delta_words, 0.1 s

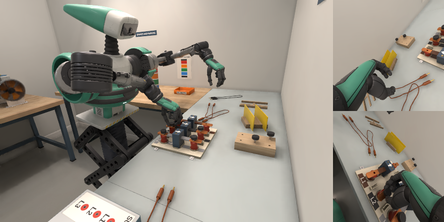R 3 349 757, 0 100 -1, 100 0 1, 15, tips 6 32 123, 24 60 125, 7 64 125, -10 40 61, -21 40 55. L 252 224 961, 0 100 0, -66 0 75, 32, tips 15 -24 125, 23 -70 125, 6 -70 125, -10 -40 66, -22 -39 59. Base. Camera 1216, -2 36 93, 100 6 0

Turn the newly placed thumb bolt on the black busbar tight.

R right 2 up 2 near 3 cw 3 close 14t518534484i497486494m498481491r500500498l500500499 L near 1 tipaway 0 close 1t500500500i500501500m500500500r500500500l500499500 B500500500
